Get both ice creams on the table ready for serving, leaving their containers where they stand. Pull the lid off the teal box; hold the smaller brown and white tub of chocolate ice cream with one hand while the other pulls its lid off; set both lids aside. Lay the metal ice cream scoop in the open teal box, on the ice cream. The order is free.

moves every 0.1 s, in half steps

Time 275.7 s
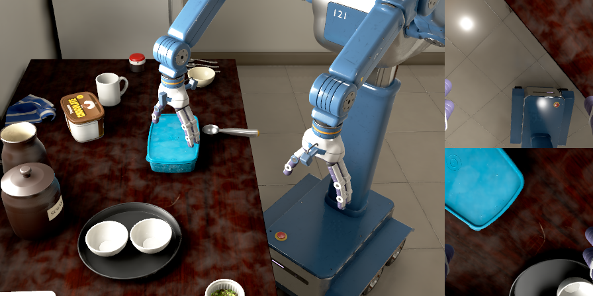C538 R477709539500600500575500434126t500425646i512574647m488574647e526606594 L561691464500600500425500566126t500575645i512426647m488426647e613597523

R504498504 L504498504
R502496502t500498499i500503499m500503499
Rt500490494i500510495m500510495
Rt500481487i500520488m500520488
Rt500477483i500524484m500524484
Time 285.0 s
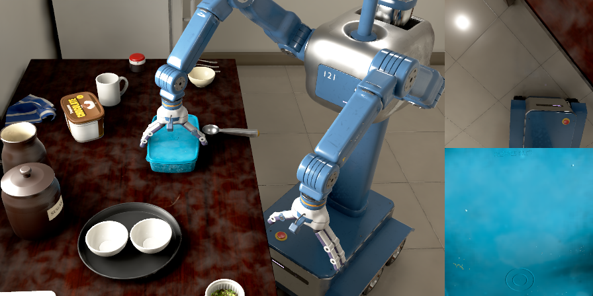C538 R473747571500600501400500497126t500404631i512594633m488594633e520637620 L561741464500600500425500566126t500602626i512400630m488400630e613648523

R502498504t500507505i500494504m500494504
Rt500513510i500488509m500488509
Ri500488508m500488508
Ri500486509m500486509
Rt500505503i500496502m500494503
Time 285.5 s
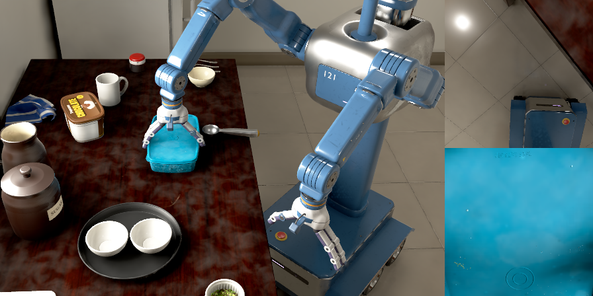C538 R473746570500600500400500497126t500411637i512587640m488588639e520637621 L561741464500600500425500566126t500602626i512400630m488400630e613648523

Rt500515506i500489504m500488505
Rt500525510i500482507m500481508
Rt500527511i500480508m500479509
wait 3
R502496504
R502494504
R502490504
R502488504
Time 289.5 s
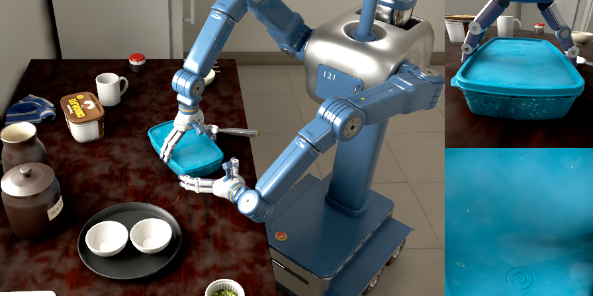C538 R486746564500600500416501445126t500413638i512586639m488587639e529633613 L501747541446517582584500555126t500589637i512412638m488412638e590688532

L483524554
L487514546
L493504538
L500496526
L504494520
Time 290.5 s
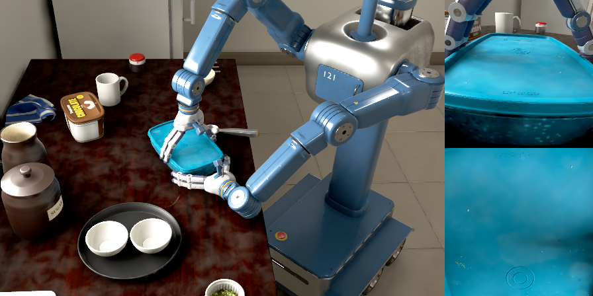C538 R486746564501600501417501445126t500413638i512586639m488587639e529633613 L494752551446516583584499555126t500589637i512412638m488412638e587695537

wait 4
L514490510
hold
hold
hold
Rt500527511i500481508m500477509 Lt500495504i500507505m500506505
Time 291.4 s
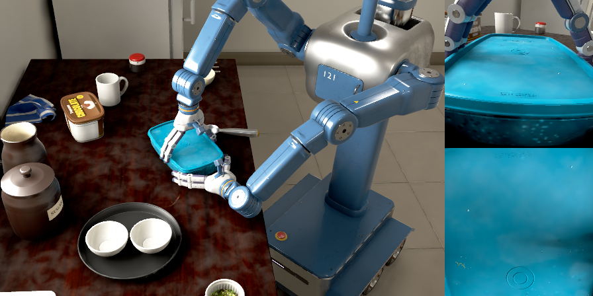C538 R486746564501600501417501445126t500413638i512586639m488587639e529633613 L495751551446516583584499555126t500589637i512412638m488412638e587694537

Rt500529511i500480508m500476509 Lt500489507i500513508m500512508
Lt500488508i500513508m500513508
Lt500488506i500514506m500515505
L510492510500502502500t500496501i500501500m500515502
Lt500500499i500502501m500501500
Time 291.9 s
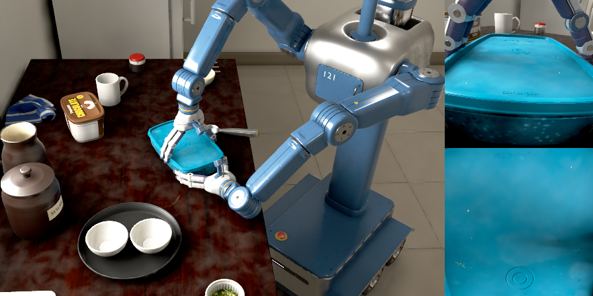C538 R486746564501600501417501445126t500413638i512585639m488586639e529633613 L495752551446516583584499554126t500579643i512421643m488427645e587695537

Lt500490504i500510504m500506503
L512490510t500478507i500520507m500515506
Lt500469508i500526508m500524507
hold
Lt500469508i500527508m500526507
R502492504 L512490510
R504488504 L512490508
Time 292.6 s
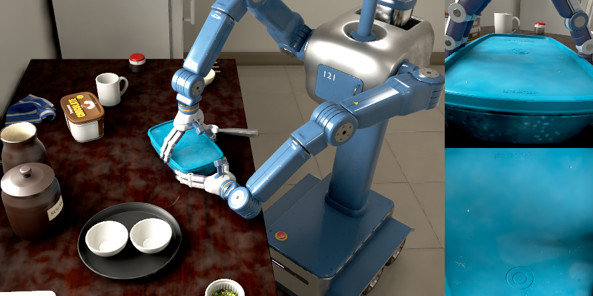C538 R486746564501600501416501445126t500413638i512585639m488586639e529633613 L495751551446516583584499554126t500577644i512423645m488427647e587695537

R504482502 L514490506
R502474502
R502468502
R504470504
R504476504 L512490508
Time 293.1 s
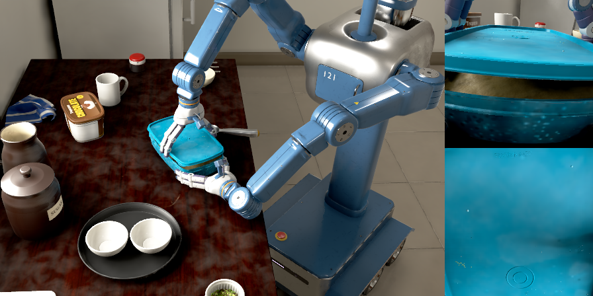C538 R486740564500600500416500445126t500413638i512585639m488586639e531631615 L495751550446516583584499555126t500577644i512423645m488427647e587695536

R502480504
R502486504
hold
hold
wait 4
L512488510
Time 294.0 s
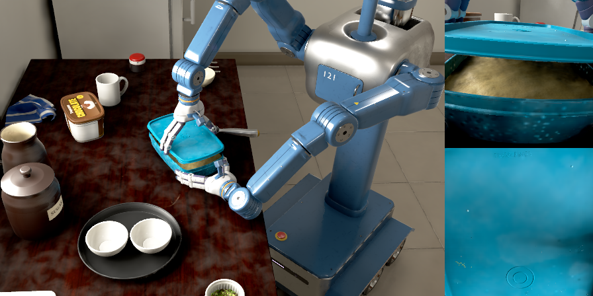C538 R486738564500600500416500445126t500413638i512585639m488586639e532630616 L495751550446516583584499554126t500577644i512423645m488427647e588695536

hold
hold
hold
R496494514500506500500m500475510 Lt500484506i500513505m500512504
R487490528500516500500 Lt500499500i500500501m500500501
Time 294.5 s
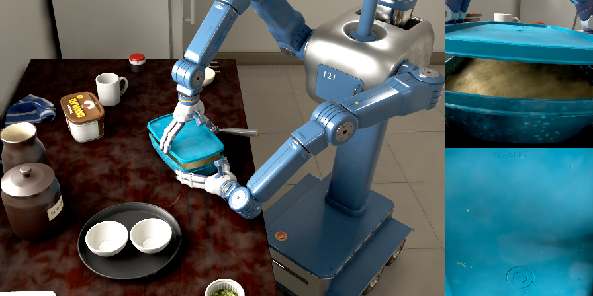C538 R486738564500600500416500446126t500413638i512585639m488586639e531630617 L495751550446516583584499555126t500577644i512423645m488427647e587694536

R475484550500530502500 Lt500502500i500498499m500498500
R465484567500542502500 Lt500504498i500497497m500497498
R454484585500552500500 Lt500510494i500491493m500491494
R446484599502560500500 Lt500515489i500483488m500483488
R442488603502564502500 Lt500511492i500486491m500486490
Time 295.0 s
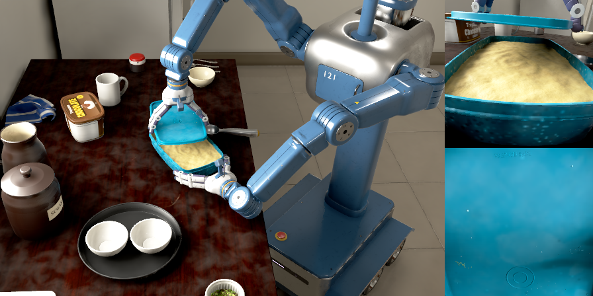C538 R475735582501600499401501483126t500413638i512585639m488586639e521630637 L495751550446516583584500554126t500588638i512413638m488417641e587694536

R442494605502566502500 Lt500504496i500496497m500492494
R444500605504566500500 L516494502t500499500i500503501m500498498
R446506607504566500500 L520492494i500504502
R446514607504566500500 L526486482
R448520609504566500500 L532480475500500500500m500500501
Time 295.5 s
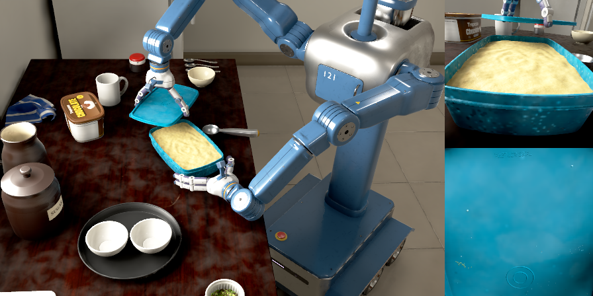C538 R460736607501600499409501542126t500413638i512585639m488586639e511643667 L497750547446516583584500555126t500592634i512409635m488409635e588693535

R450528605504562500500 L537474467
R454534599504558500500 L539466465
R464542583504548500500 L533456471m500501500
R475548568504538502500 L524448478
R489548548502524502500 L516446490
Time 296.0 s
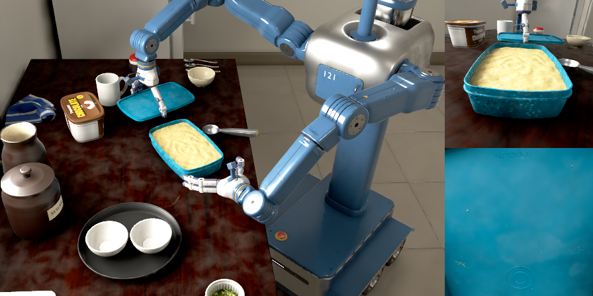C538 R448746627502600500436501577126t500413638i512585639m488586639e506660682 L504743538446516583584500555126t500592634i512410635m488410636e591684530

R499540528502510500500 L512448500500500500500
R506524518502504500500 L508460504
R508510512 L506472504
L506484506
hold
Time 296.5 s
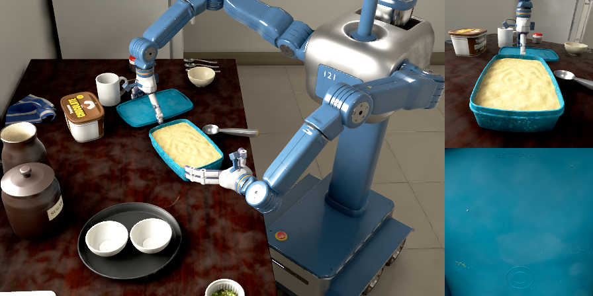C538 R446755630501600500442500581126t500413638i512585639m488586639e505663681 L505734536446516582584500555126t500592634i512410635m488410636e592676531

hold
hold
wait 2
L504498504
hold
hold
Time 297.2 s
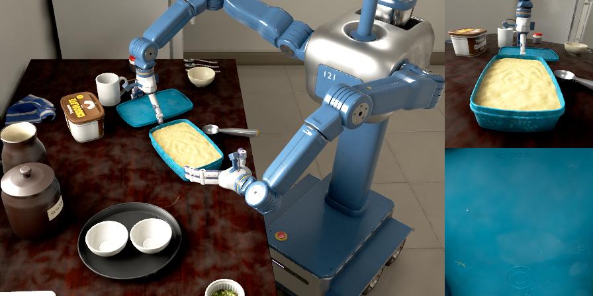C538 R446755630501600500442500581126t500413638i512585639m488586639e505663681 L504734536446516583584500555126t500592634i512410635m488410636e592677531

hold
Rt500521509i500486506m500481508
Rt500507503i500495502m500494503
Rt500499499i500501499m500501499
Rt500497498i500503498m500503498
Rt500496497i500505497m500505497
Rt500492493i500509494m500509494
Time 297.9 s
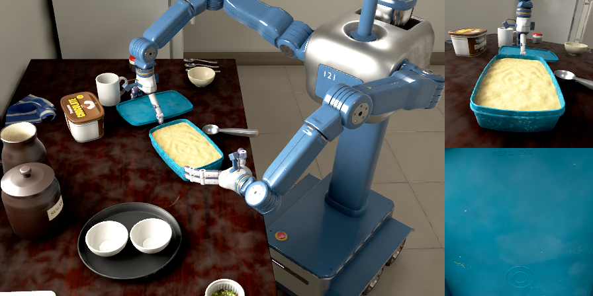C538 R446755630501600500442500581126t500409635i512589637m488590637e505663681 L504734536446516582584500555126t500592634i512410635m488410636e592677531

Rt500493494i500507495m500507495
Rt500496497i500504497m500503497
R510494510
R510484510
R512470508500498500500m500502499
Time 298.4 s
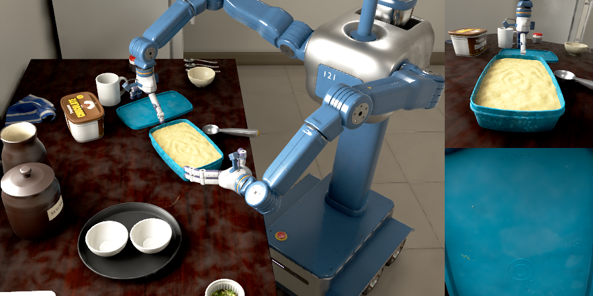C538 R446754630501600501442500581126t500403631i512594633m488593634e505663681 L504734536446516583584500555126t500592634i512410635m488410636e592677531

R518458498500490500500
R526450484500480500500
R537448463500466500500
R547452445500452498500
R553460431500442498500
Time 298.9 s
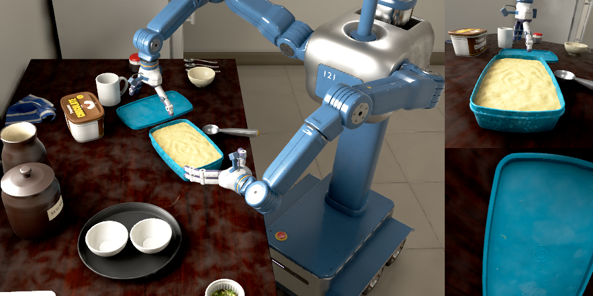C538 R452742621500600501423499564126t500403631i512594633m488595633e508653677 L504734536446516583584500555126t500592634i512410635m488410636e592677531

R557466421498438498500
R558470413498434500500
R558472413498434500500 L506496506
R558472413498432498500
R558470411498432498500
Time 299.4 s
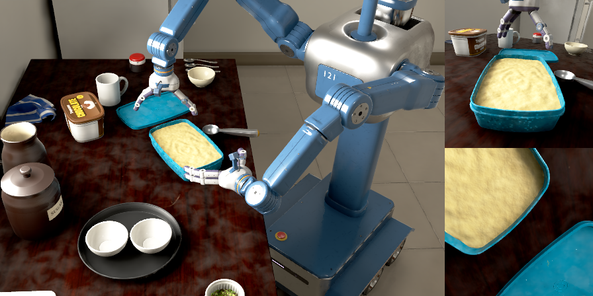C538 R466734597500600501400500509126t500403631i512594633m488595633e515635654 L504734536446516582584500555126t500592634i512410635m488410636e592677531

R558470411498432498500
R558470411496432500500
R551472421496440498500
R543478435498450498500
R531484453498464498500
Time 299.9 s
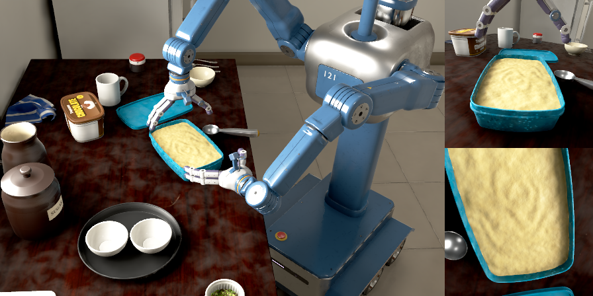C538 R480727575500600502411500455126t500403631i512594633m488595633e529626630 L504734536446516583584500555126t500592634i512410635m488410636e592677531

R521488468496476500500
R510492488496488500500
hold
hold
hold
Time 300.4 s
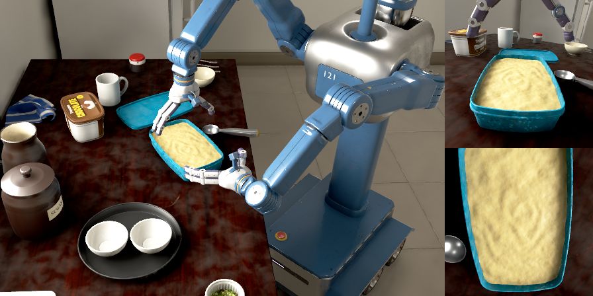C538 R482726570500600500417500445126t500403631i512594633m488595633e532625626 L504734536446516583584500555126t500592634i512410635m488410636e592677531

R500514502t500501501i500501500m500499501
R502532502i500501500
R502556504i500499500
R502572504i500499500
R500568504500500500500
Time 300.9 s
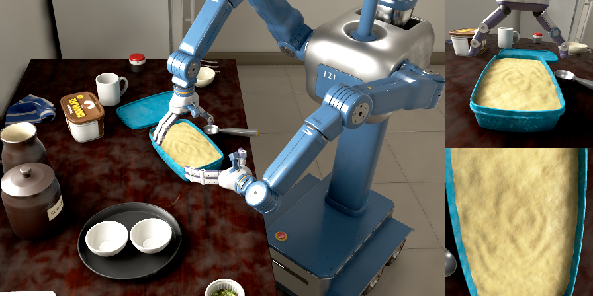C538 R482737570500600500417500445126t500404632i512594634m488595634e528629623 L504734536446516582584500555126t500592634i512410635m488410636e592677531

R502554504
R502534504
R502516504
R502504504
R502500504
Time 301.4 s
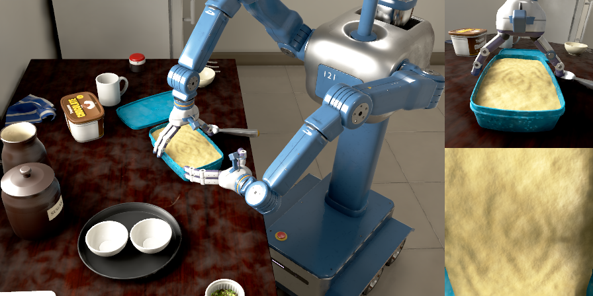C538 R482746570500600500417500444126t500404632i512593634m488594634e525633620 L504734536446516582584500555126t500592634i512410635m488410636e592677531

hold
hold
Rt500507506i500494505m500495503
Rt500513510i500487509m500489507
Rt500514510i500488508
Rt500515509i500486508m500487508
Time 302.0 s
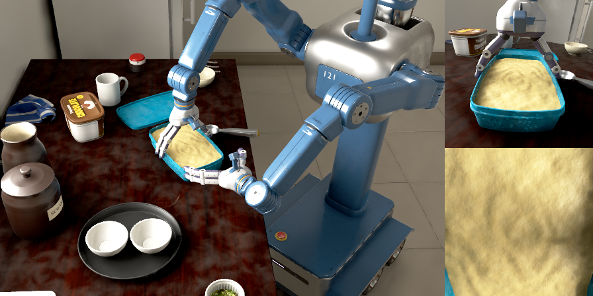C538 R482746570500600500417500445126t500412638i512587639m488587639e525633620 L504734536446516583584500555126t500592634i512410635m488410636e592677531

Rt500505502i500497501m500499500
R500500502t500512506i500490505m500493503
Rt500521509i500483507m500486506
Rt500529511i500478509m500481508
hold
Rm500483507
Ri500478508
R498498504500504500500
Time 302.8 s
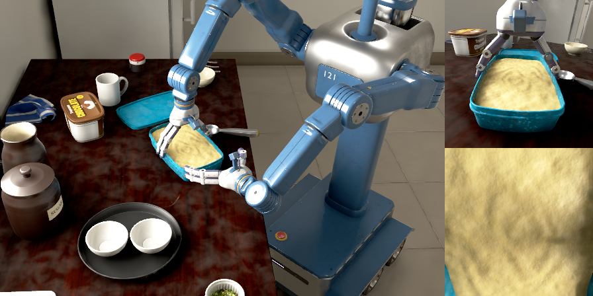C538 R482746570500600500417500445126t500414639i512585640m488585639e525633620 L504734536446516583584500555126t500592634i512410635m488410636e592677531

R496496506500508500500
R488494514500520500500
R482492522500534502500
R473492530500550502500
R471494533500558500500
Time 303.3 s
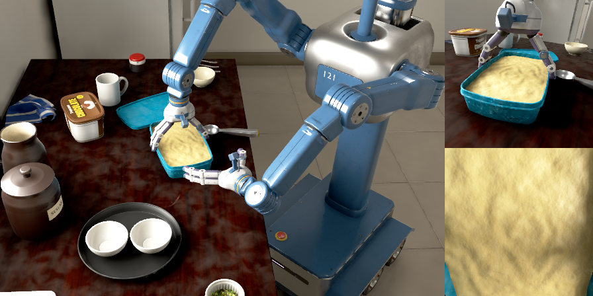C538 R477746574500600500404500471126t500415639i512585640m488585639e522634624 L504734536446516583584500555126t500592634i512410635m488410636e592677531

R473496532500552500500
R480498526502540502500
R488500518502526502500
R496502510500512500500
R500502508
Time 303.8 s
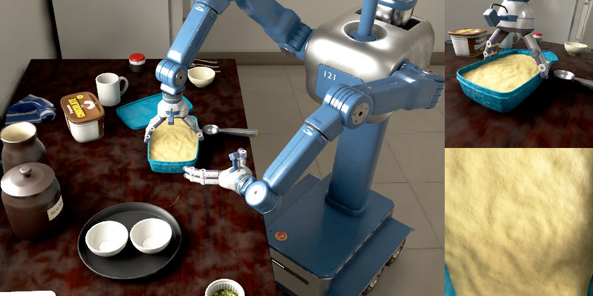C538 R473746578500600500400500497126t500415639i512585639m488585639e518636628 L505734536446516583584500555126t500592634i512410635m488410636e592677531

hold
hold
hold
R504500504
Rt500526510i500477509
hold
hold
R504498504
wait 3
Rt500518507i500484507m500488505
Rt500505503i500495503m500497502
Rt500499499i500501499m500501499
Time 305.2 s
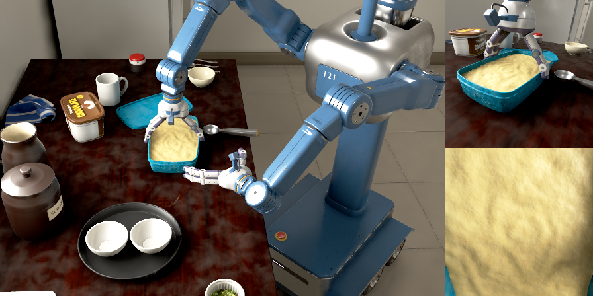C538 R473746578500600500400500497126t500414639i512586639m488586639e518636629 L504734536446516583584500555126t500592634i512410635m488410636e592677531

Rt500497498i500503498m500503498
Rt500494495i500505496m500505496
Rt500492493i500508494m500509494
Ri500506496m500506496
Rt500497497i500503498m500503498
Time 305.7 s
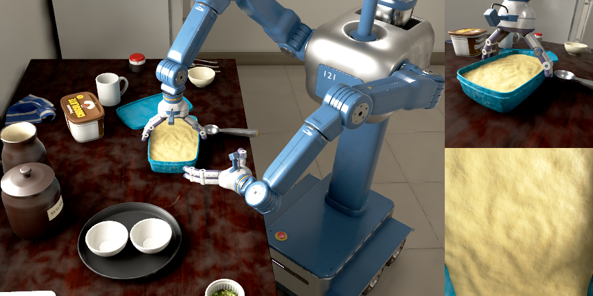C538 R473746578500600500400500497126t500405631i512594634m488594634e518636629 L504734536446516583584500555126t500592634i512410635m488410636e592677531

R500494504t500499500
R500480506
R500464506
R502456506
R502458506
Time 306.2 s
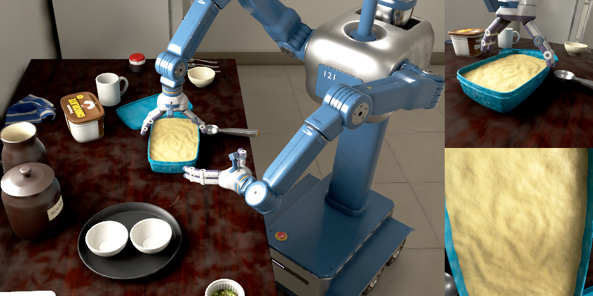C538 R473739578500600500400500497126t500405632i512594634m488594634e520633631 L504734536446516583584500555126t500592634i512410635m488410636e592677531

R502474504
R502490504
hold
hold
R510498510502510500500t500509506i500492505m500492505
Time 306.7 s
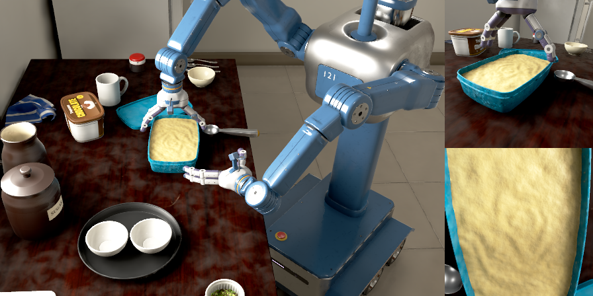C538 R473737578500600500400500498126t500405632i512594634m488594634e521632632 L504734536446516583584500555126t500592634i512410635m488410636e592677531

R522494514504522500500t500514510i500488509m500488509
R538490521508538500500t500513509i500488508m500488508
R552488527512552498500t500511507i500488508m500488508
R565486535514566496500t500511505i500487506m500487506
R575484539514576492500t500509504i500488505m500488505
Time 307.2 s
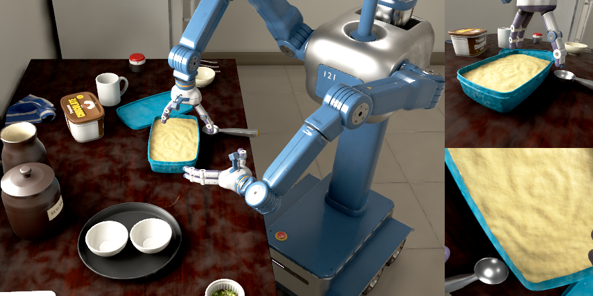C538 R484735583503600507406500535126t500422643i512578644m488578644e526627633 L504734536446516583584500555126t500592634i512410635m488410636e592677531

R579482541514582490500t500507502i500489502m500489502
R579482541512584488500t500505501i500486501m500486501
R577482541510582488500t500504500i500488500m500488500
R575484543510582486500t500506500i500489500m500489500
R569484541508574486500t500510500i500489500m500489500
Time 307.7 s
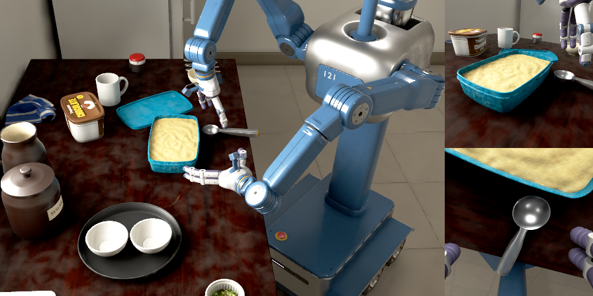C538 R507730594522597508462501593107t500433646i512557647m488557647e530622645 L504734536446516583584500555126t500592634i512410635m488410636e592677531

R559486537506562486500t500510500i500488500m500489500
R541490529504544490500t500509500i500488500m500489500
R526494520502530492500t500509500i500488500m500489500
R514496512t500509500i500488500m500489500
Rt500509500i500488500m500488500
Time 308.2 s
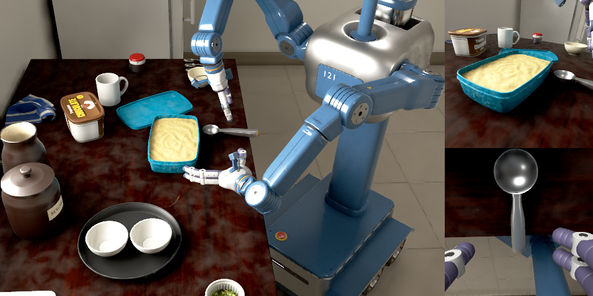C538 R515729598530595502491500600075t500448646i512539647m488540647e528625660 L504734536446516583584500555126t500592634i512410635m488410636e592677531

R502498506502500500500t500509500i500490500m500489500
Rt500510500i500495500m500495500
Rt500510500i500496500m500496500
Rt500510500i500498500
Rt500500499
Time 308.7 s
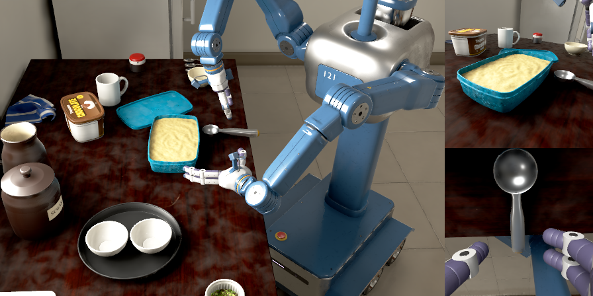C538 R515729598530595503491500600053t500462646i512532647m488532647e528624659 L504734536446516583584500555126t500592634i512410635m488410636e592677531

Rt500506499i500494499m500493499
R504500506t500505500i500499500m500498500
R514506508500502500500t500505500
R528518511t500501500i500501500m500501500
R544534511500504500500t500505499i500496499m500496499
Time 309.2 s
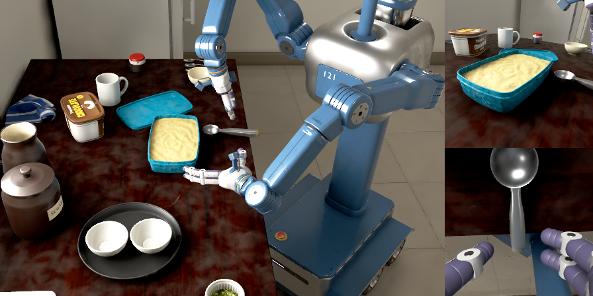C538 R519732599530595503492500600046t500466645i512530647m488529647e528624658 L504734536446516583584500555126t500592634i512410635m488410636e592677531

R554550511t500503500i500501500m500501500
R544562511i500501500
R528566511500502500500
R512558510m500501500
R504546510
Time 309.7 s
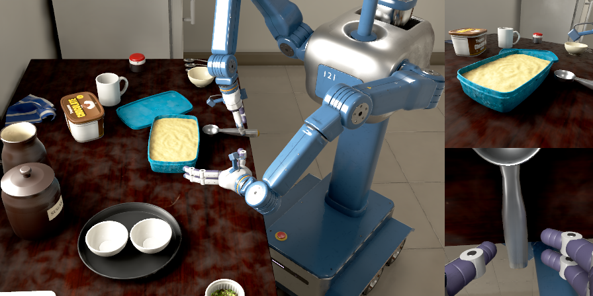C538 R527748599530595503493499600044t500469645i512530646m488530647e525626648 L504734536446516582584500555126t500592634i512410635m488410636e592677531

R500530508
R500514508
R500504508
hold
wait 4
R498498508
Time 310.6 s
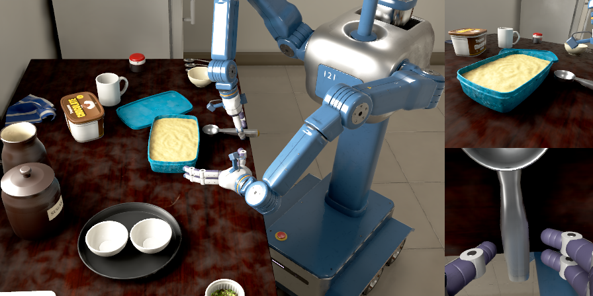C538 R527751599530595502494500600044t500469645i512530646m488530647e523628645 L504734536446516583584500555126t500592634i512410635m488410636e592677531

hold
hold
Rt500501500i500499500m500499500
Rt500505500i500495500m500495500
hold
Rt500505500i500495500m500495500
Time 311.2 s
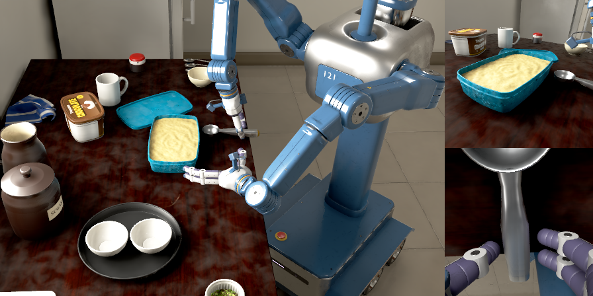C538 R527751599530595502494500600036t500473645i512526646m488526647e523628645 L504734536446516583584500555126t500592634i512410635m488410636e592677531

Rt500505500i500495500m500495500
Rt500505500i500496500m500495500
Rt500505500i500496500m500495500
Rt500505500i500496500m500495500
Rt500505500i500496500m500495500
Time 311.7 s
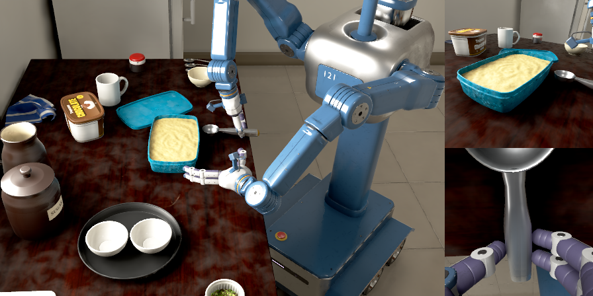C538 R527751599530595502494500600023t500480646i512520646m488520647e523628645 L504734536446516583584500555126t500592634i512410635m488410636e592677531

Rt500499500i500496500m500499500
Rt500501500i500499500m500499500
Rt500510496i500494498m500492497
Rt500520492i500488496m500486495
Rt500524488i500483493m500481492
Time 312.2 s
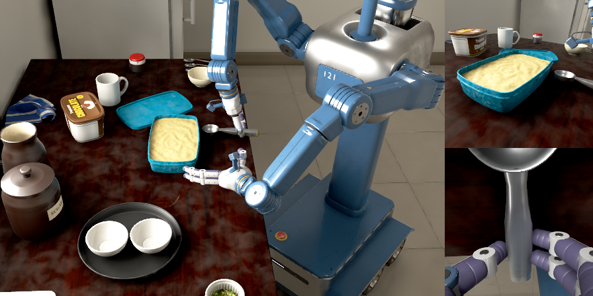C538 R527751599530595502494500600020t500482645i512519646m488519647e523628645 L504734536446516583584500555126t500592634i512410635m488410636e592677531

Rt500522490
Ri500482493
hold
R500492508
R500480508
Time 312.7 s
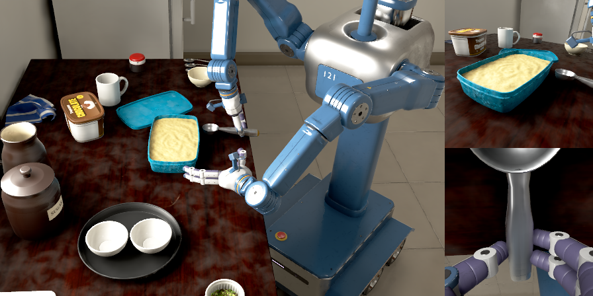C538 R527750599530595502494500600019t500483644i512519646m488518646e523628645 L504734536446516583584500555126t500592634i512410635m488410636e592677531

R498464508
R496448506500498500500
R488442502500490500500
R474444498500480500500
R454458491500468500500
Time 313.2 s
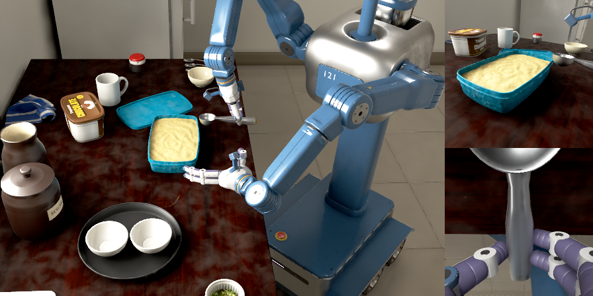C538 R524739598529595504486500599019t500483644i512518646m488518646e530622650 L504734536446516583584500555126t500592634i512410635m488410636e592677531

R436474487500456500500
R426488483500446500500
R422496481500442500500
R418498480500440500500
R416498480500440502500
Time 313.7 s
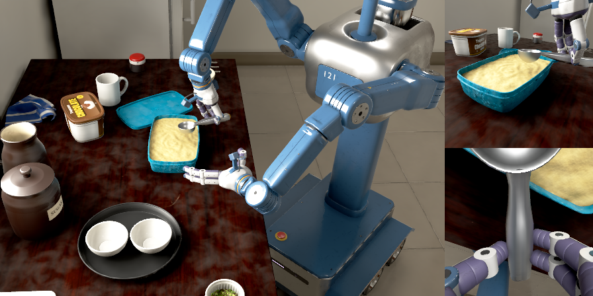C538 R502736592524595519437500578019t500483644i512518646m488518646e528625635 L504734536446516582584500555126t500592634i512410635m488410636e592677531

R420498481498440502500
R418496480498438502500
R422498483500442502500
R426502485500444502500
R438508487500452500500
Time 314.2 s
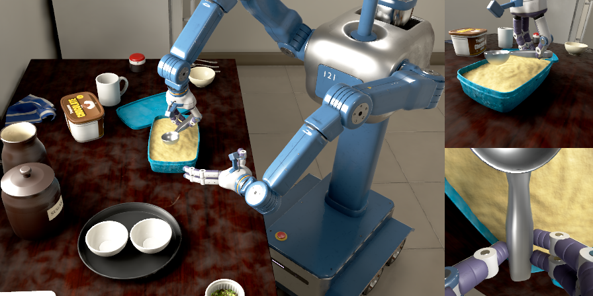C538 R482736587512595528408500539019t500483644i512518646m488518646e523633623 L504734536446516582584500555126t500592634i512410635m488410636e592677531

R450514491500462502500
R468518495500476502500
R484518500498488502500i500481492m500482493
R496516502
R500510504500498502500
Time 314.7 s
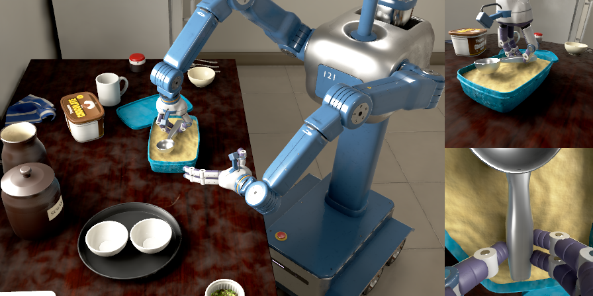C538 R474741585506595529402500519019t500483644i512518646m488518646e520638619 L504734536446516582584500555126t500592634i512410635m488410636e592677531

hold
hold
hold
hold
R504498504
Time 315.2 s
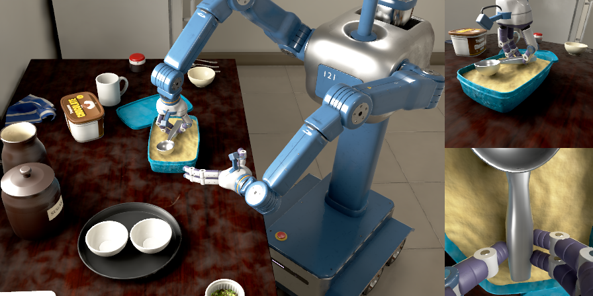C538 R474742585505595530402500519019t500483644i512518646m488518646e520638618 L504734536446516583584500555126t500592634i512410635m488410636e592677531

hold
hold
Rt500520492i500482492m500483494
Rt500510497i500491497m500492498
Rt500499500i500501500m500501500
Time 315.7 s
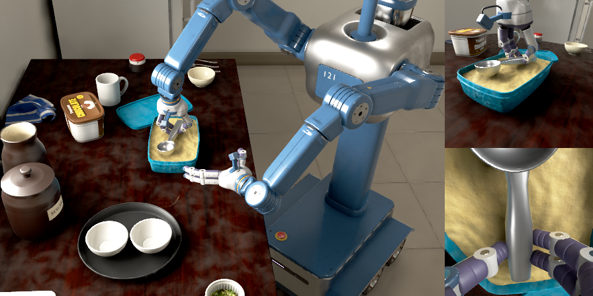C538 R474742585505595530402500519020t500482645i512519646m488518646e520638618 L504734536446516583584500555126t500592634i512410635m488410636e592677531

Rt500498500i500503500m500502500
Rt500496500i500504500m500504500
Rt500489500i500510500m500511500
Rt500489500m500512500
Rm500508500
